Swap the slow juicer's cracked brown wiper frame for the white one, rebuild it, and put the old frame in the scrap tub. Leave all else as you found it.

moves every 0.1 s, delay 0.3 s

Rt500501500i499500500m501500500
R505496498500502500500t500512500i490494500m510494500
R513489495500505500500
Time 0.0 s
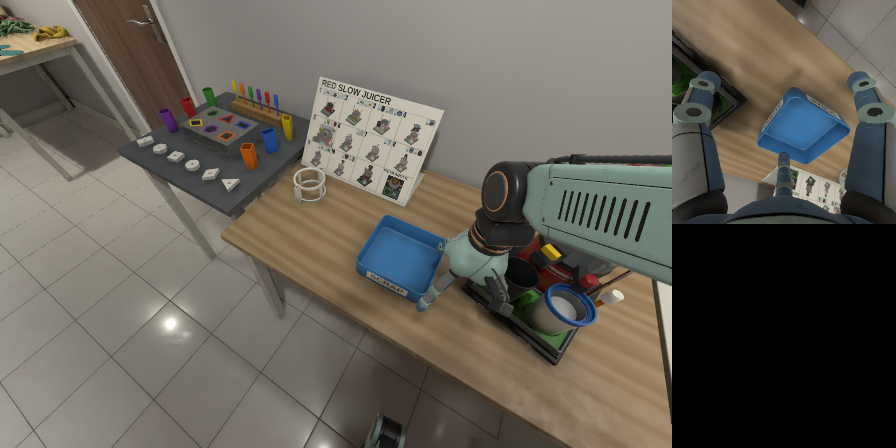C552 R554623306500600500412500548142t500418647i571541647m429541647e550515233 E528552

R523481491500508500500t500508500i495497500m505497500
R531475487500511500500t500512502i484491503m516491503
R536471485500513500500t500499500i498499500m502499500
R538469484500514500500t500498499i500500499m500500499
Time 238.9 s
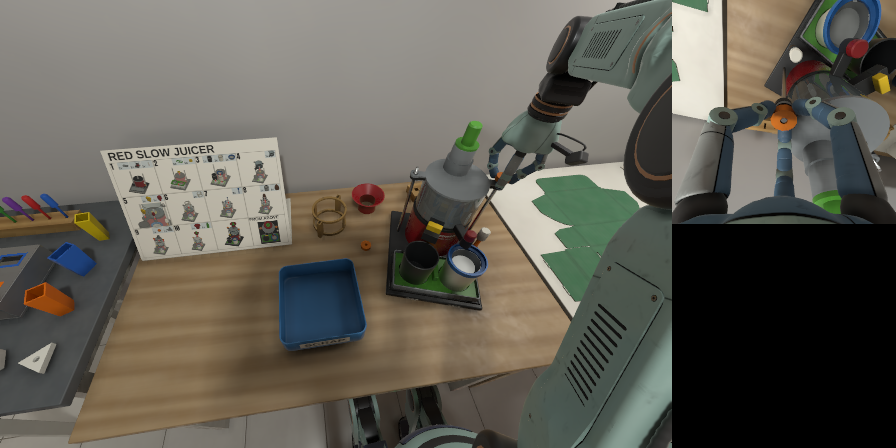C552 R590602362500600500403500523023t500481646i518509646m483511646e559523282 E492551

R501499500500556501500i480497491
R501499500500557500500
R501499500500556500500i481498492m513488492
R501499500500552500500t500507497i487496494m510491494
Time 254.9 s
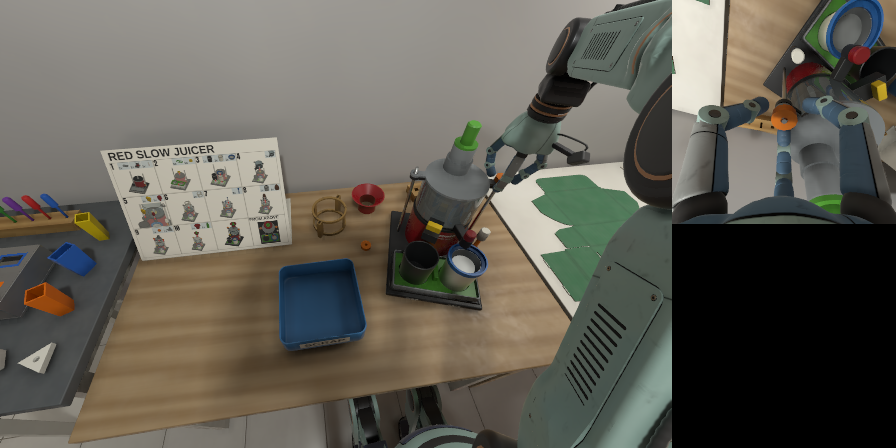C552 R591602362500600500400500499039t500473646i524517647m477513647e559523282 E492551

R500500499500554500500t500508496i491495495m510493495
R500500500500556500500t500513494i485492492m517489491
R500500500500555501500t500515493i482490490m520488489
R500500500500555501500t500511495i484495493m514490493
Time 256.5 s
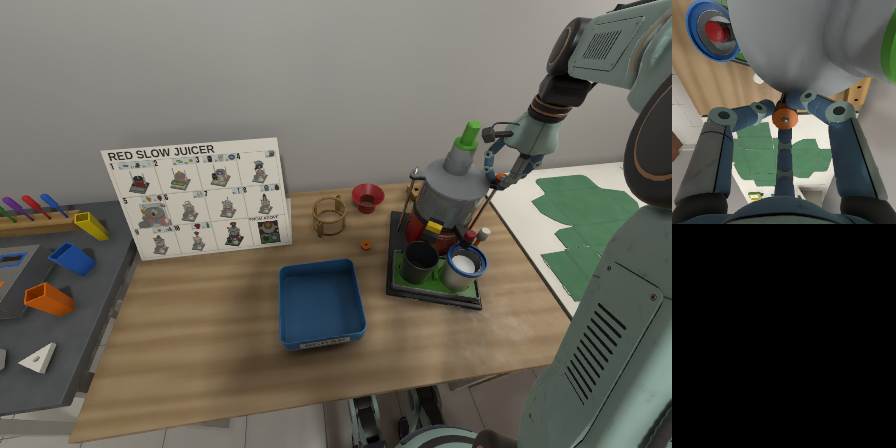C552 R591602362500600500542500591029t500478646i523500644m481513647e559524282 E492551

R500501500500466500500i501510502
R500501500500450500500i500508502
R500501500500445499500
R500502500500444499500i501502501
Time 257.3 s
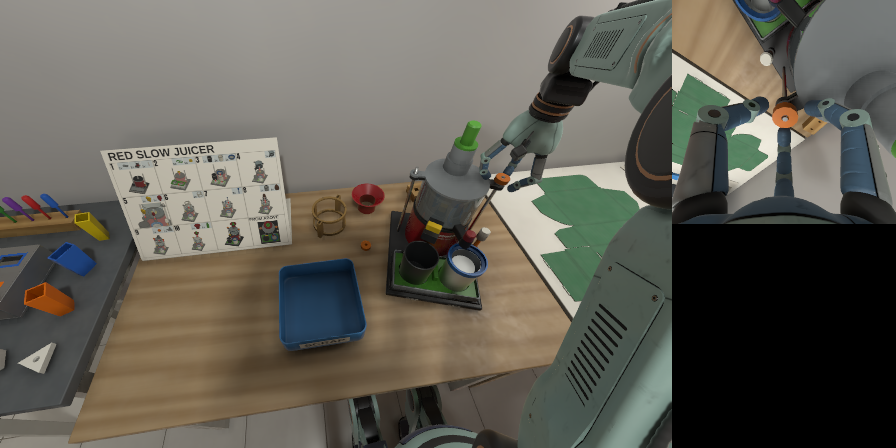C552 R591602362500600500460500591043t500472646i523522646m476514647e559523282 E492551

R500502500500445500500i503495501
R500502500500456500500t500511501i494488501m511493500
R500500500500477499500i491490500
R500500500500506499500t500512500i489491499m511493499
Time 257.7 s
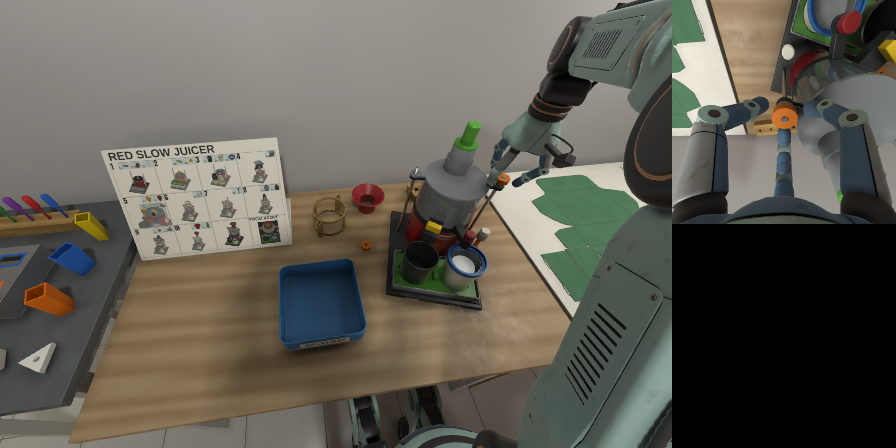C552 R591602362500600500405500532042t500472646i522521646m476514647e559523282 E492551

R500500500500534500500t500501500i494496499m501499499
R500500499500538500500t500505497i494497497m507496496
R500500500500521500500t500510495i488494494m513491493
R500500500500506500500t500513494i484492491m518488490
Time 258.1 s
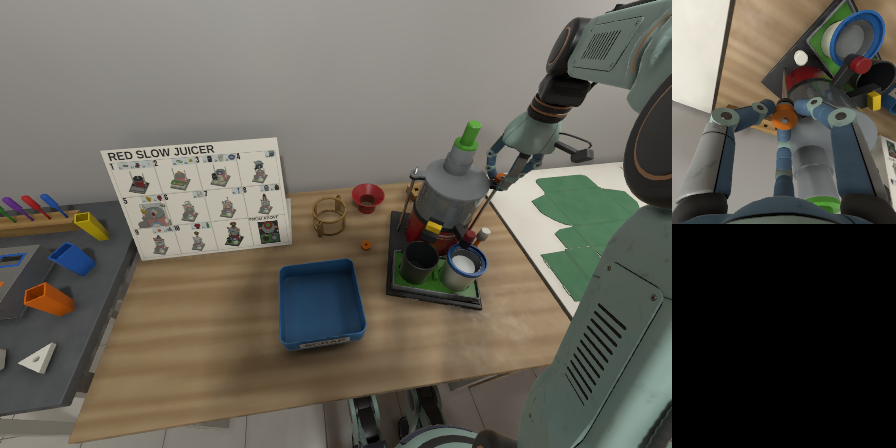C552 R591602362500600500400500498025t500480648i519511648m482510648e559523282 E492551

Ri484493492m517488491
Rt500510496i486496494m514490493
R500500500500506500500m514489493
R500500500500517500500i486496493m514489492
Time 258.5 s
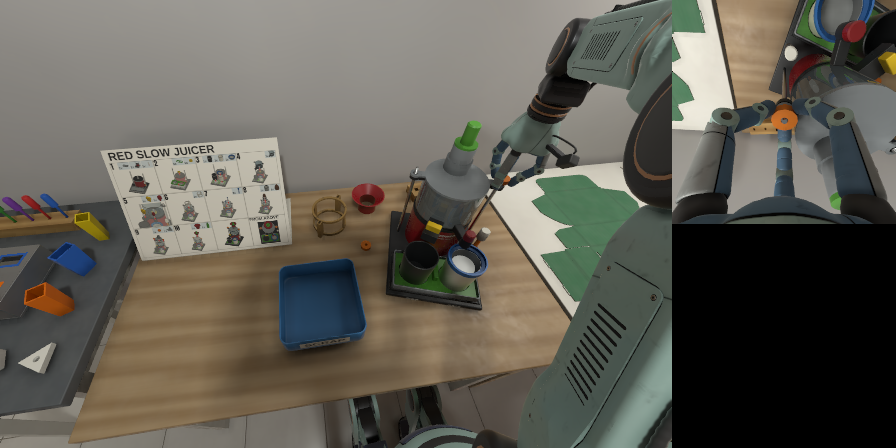C552 R591602362500600500406500533023t500481647i518509647m483511647e559523282 E492551

R500500500500525500500t500511495
R500500500500527500500
R500499500500527500500i485495493m515488491
R500499500500527501500t500512495i483496493m516487491
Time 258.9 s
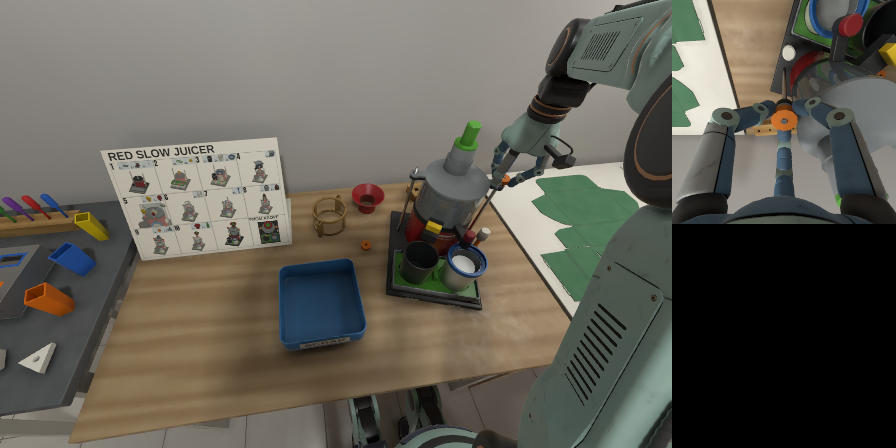C552 R591602362500600500410500544023t500481647i517509647m483510647e559523282 E492551

R500500500500498500500t500513494i480497491m517485489
Ri479500491
Rm516485490
hold
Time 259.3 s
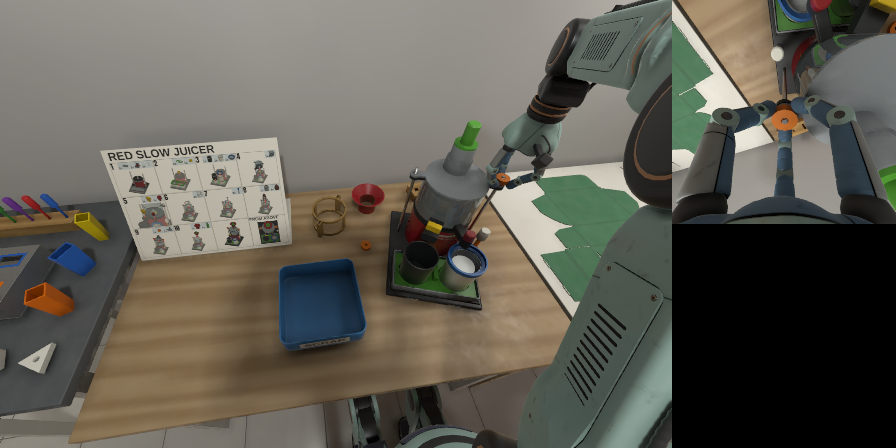C552 R591602362500600500435500576023t500482646i519506647m484512647e559523282 E492551

hold
Rt500510495i483498493m515488492
Rt500504498i493500497m506495497
Rt500499500i501500500m499500500
Rt500497500i503502500m498501500
Rt500496500i504502500m496502500
Rt500493500i506505500m494504499
Ri504504500m495503499
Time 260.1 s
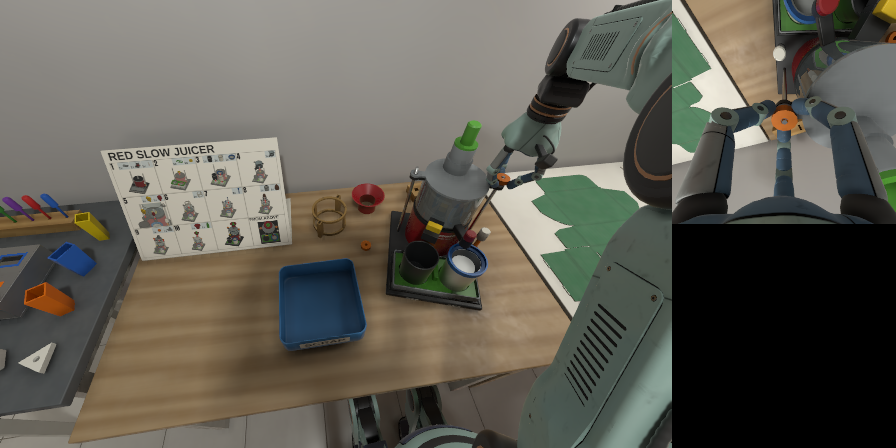C552 R590602362501600500426501567025t500480647i519509647m481511648e559523282 E492551

Ri502503500m498501499
hold
Ri501503501
hold
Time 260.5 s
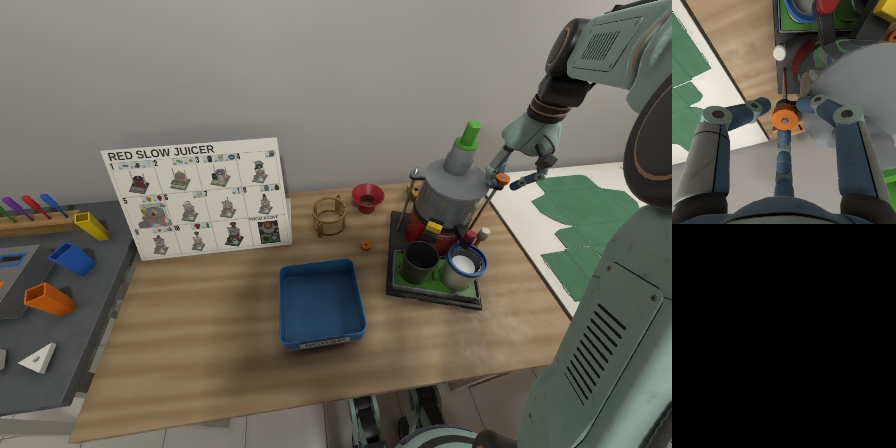C552 R591602362501600500426500567037t500474647i523512646m476514647e559523282 E492551

hold
R500490500i501503501
R499479500i501504501
R495476497i500501500
R490481493500501500500t500499500i501500500m499500500
R482488489500503500500
R474495484500505500500i501499500
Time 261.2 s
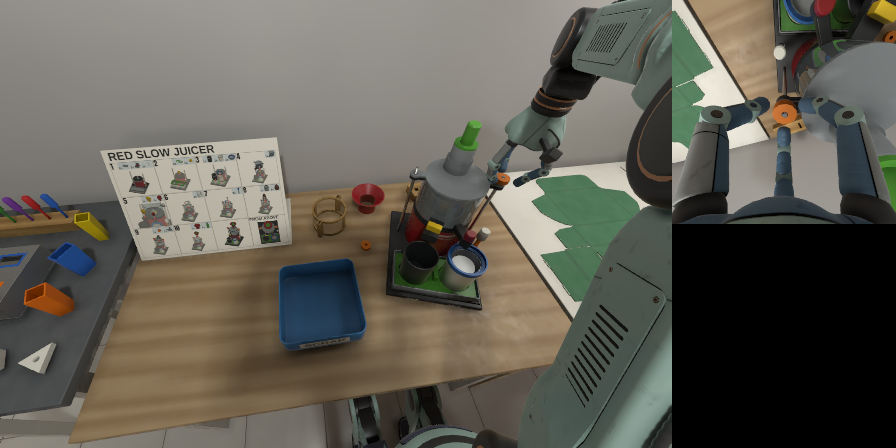C552 R590598362501600500426500567039t500473647i524515647m476514647e559523281 E492551

R464500478500506500500
R457502472500507500500
R455505471500507501500
R457507473500507501500
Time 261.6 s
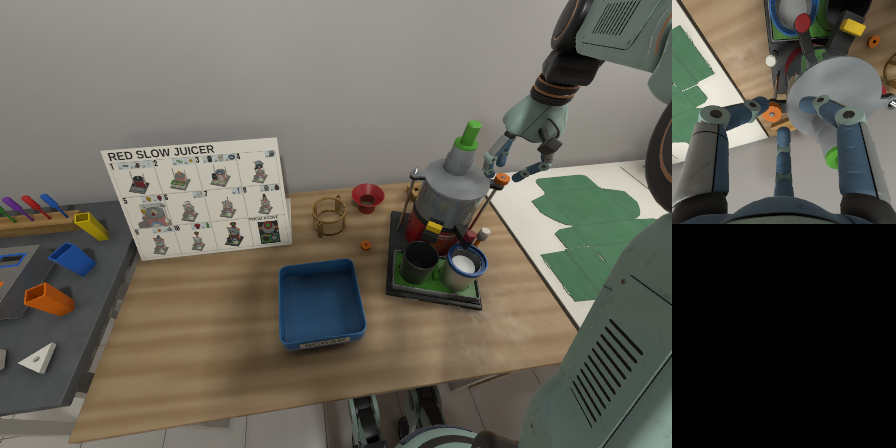C552 R583592357501600500429500570040t500472647i524514647m476514647e555519275 E492551

R462508479499506501500
R467508486499505501500
R468508497500505501500
R467509508500505501500
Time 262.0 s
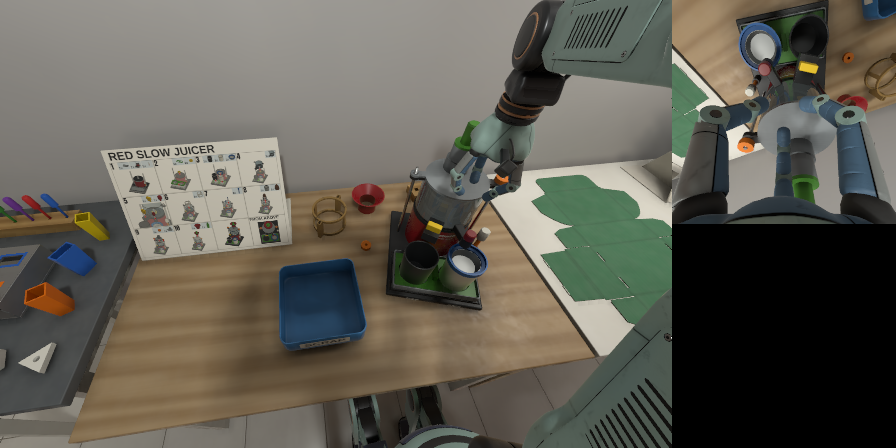C552 R564594345501600501437500578040t500472647i524514647m475514647e548513261 E492551

R462512516500506500500
R457514521500507500500
R458518521500507501500
R464523518500506501500
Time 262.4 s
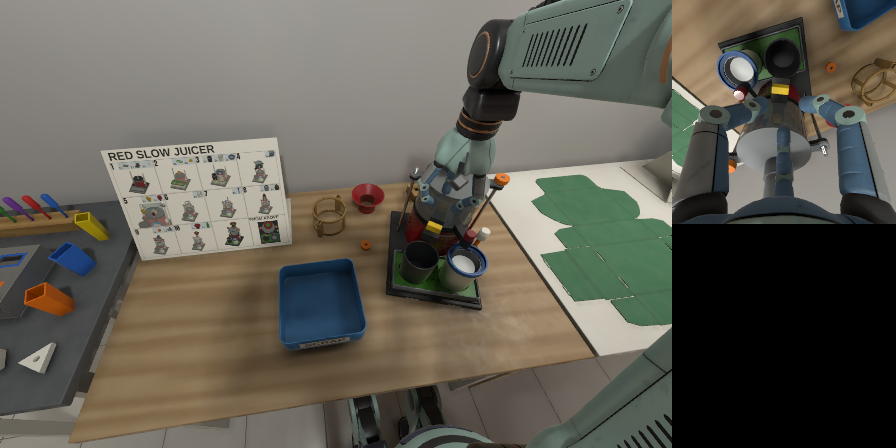C552 R549598343501600500443500582040t500472647i525514647m475514647e547513259 E492551

R471531515500504501500
R478538511500502501500
R485545508501502501500
R489550506
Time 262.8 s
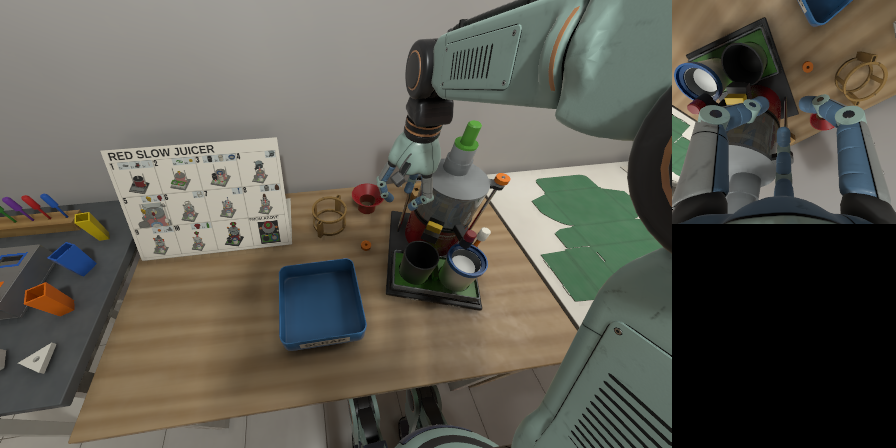C552 R532606352501600500452501588040t500472647i525514647m475514647e544517270 E492551

R490553505501501500500
R490553505500502500500
R490552505
R491549504501501501500
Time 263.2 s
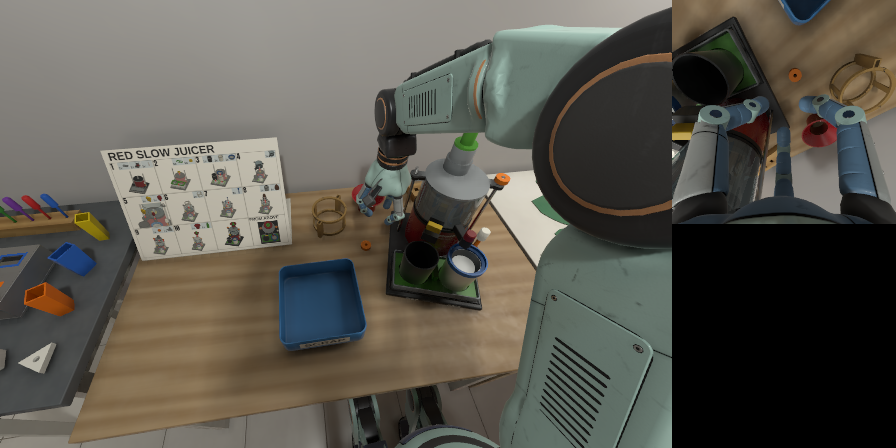C552 R524625356500600500454500589040t500472647i525514647m475514647e540522281 E492551

R493540503501501501500
R496527502
R499513501
hold
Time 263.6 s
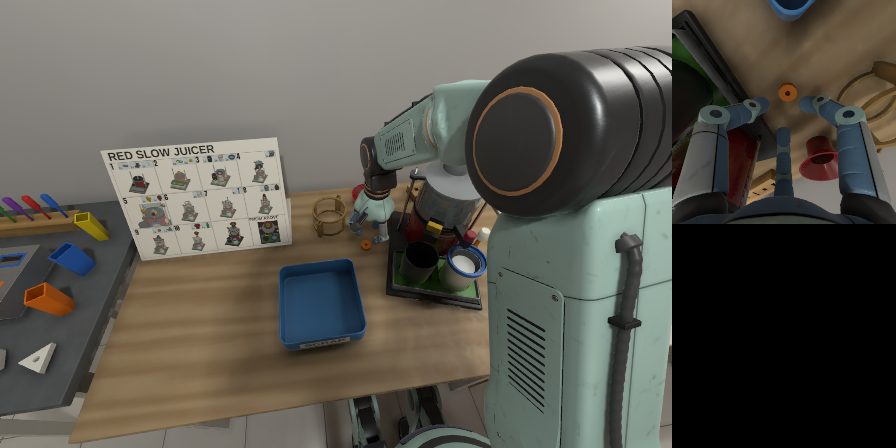C552 R520648358500600500456500590040t500472647i525514647m475514647e537531292 E492551

hold
hold
R500506500
R501513500
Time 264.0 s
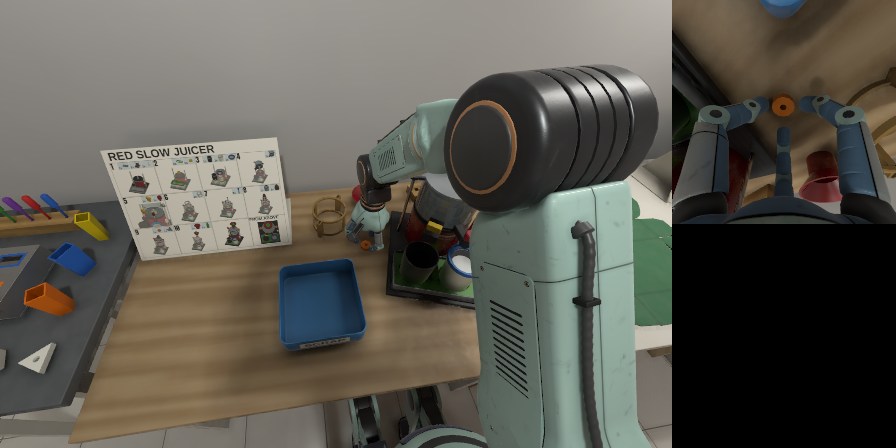C552 R519655358500600500457500590040t500472647i525514647m475514647e535534296 E492551

R501515500
R501512500
R500507499
hold
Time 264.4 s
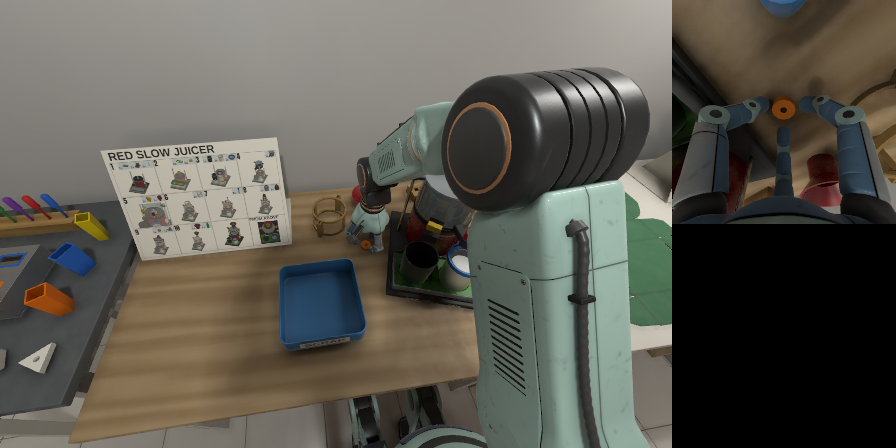C552 R519658358500600500457500590040t500472647i525514647m475514647e535535297 E492551

R500500500
Rt500506500i494497500m505497500
Rt500512500i488494500m511494500
Rt500513500i488493500
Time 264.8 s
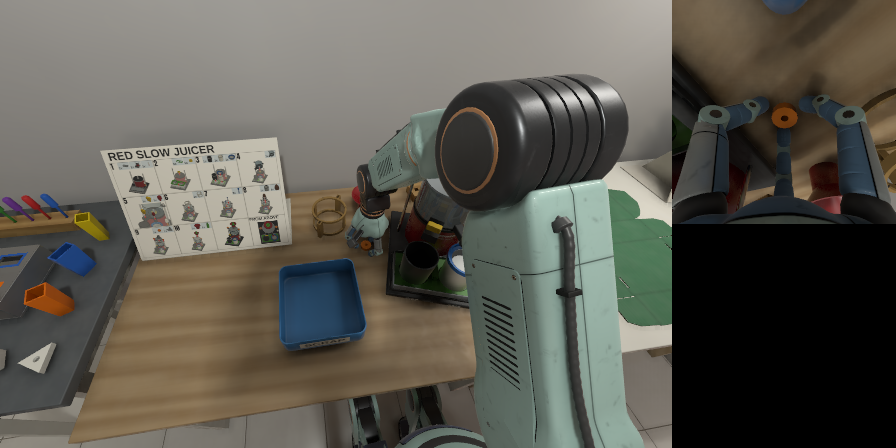C552 R519661358500600500457500590040t500472647i525514647m475514647e535537299 E492551

R500501500t500506500i497498499m505497500
R500501500t500504497i494496495m506497496
Rt500508495i487492492m512493493
Rt500512493i482489490m516491490
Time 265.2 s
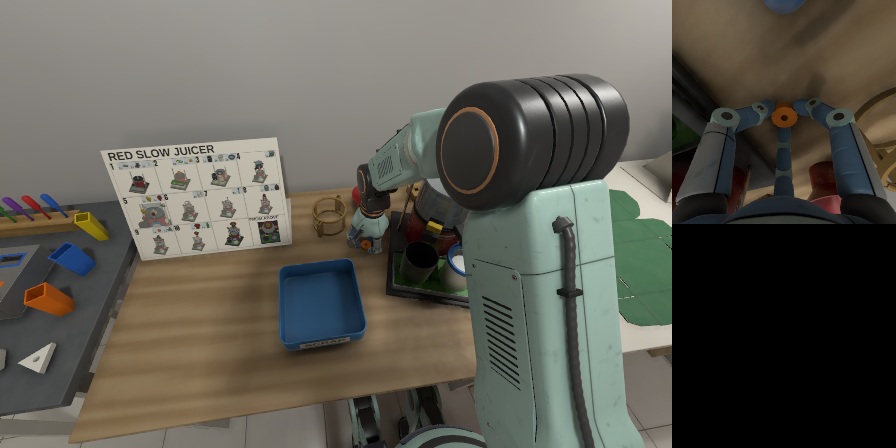C552 R519661358500600500457499590025t500481648i518511649m482510648e535537299 E492551

Ri483491491
Rm515492492
hold
hold
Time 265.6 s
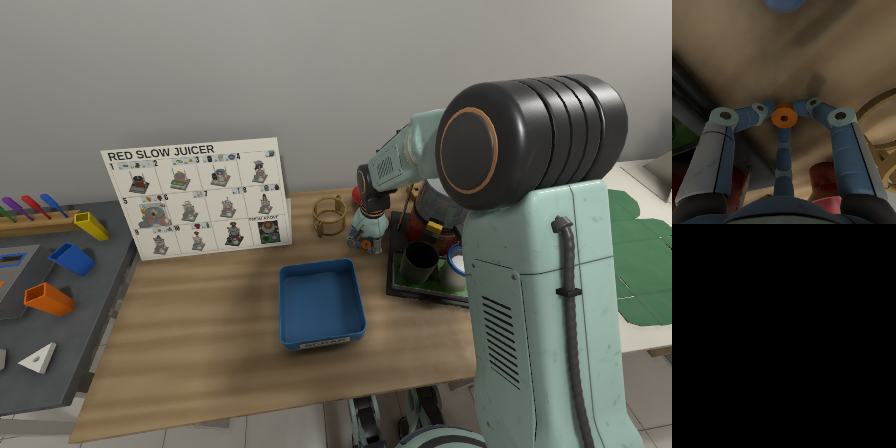C552 R519661358500600500457500590023t500481646i517510646m483509646e535537299 E492551

R501488500
R502475501500498500500
R505461502500491500500
R508452504500483500500
R510448505500480499500
